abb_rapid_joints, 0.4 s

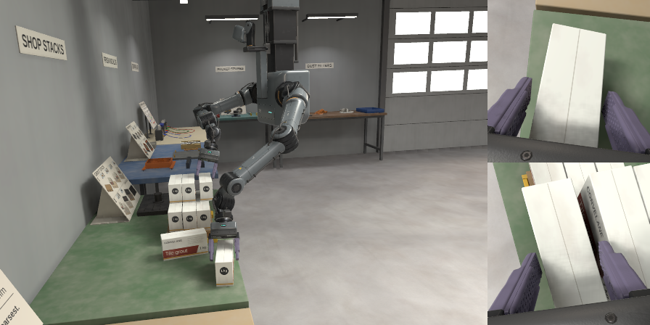R joints 73 8 -89 94 -62 -34 -91, 467 136 244, 34 37 -86, 92 -32 23, 65. L joints 47 50 -71 50 -37 -44 -38, 541 648 72, 21 61 -76, 94 -33 0, 80. Torso joints 507. Base. Camera 875 1823 688, -33 -92 -22, -94 34 -4
T_ROB_R: MoveAbsJ [72.5,7.5,-88.7,93.7,-61.8,-34.0,-90.9], vmax, fine, tool0;
T_ROB_R: g_MoveTo 65.3;
T_ROB_L: MoveAbsJ [46.5,50.4,-70.8,50.0,-36.6,-44.1,-38.3], vmax, fine, tool0;
T_ROB_L: g_MoveTo 80.3;
Set_torso [507.5];
Set_base [0.0,0.0,0.0];

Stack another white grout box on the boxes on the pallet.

T_ROB_R: MoveAbsJ [73.6,-0.6,-95.0,93.8,-72.2,-52.3,-75.5], vmax, fine, tool0;
T_ROB_R: g_MoveTo 65.9;
T_ROB_L: MoveAbsJ [46.3,49.6,-71.2,48.6,-35.6,-43.6,-38.8], vmax, fine, tool0;
T_ROB_L: g_MoveTo 49.4;
Set_base [-0.1,0.1,0.0];
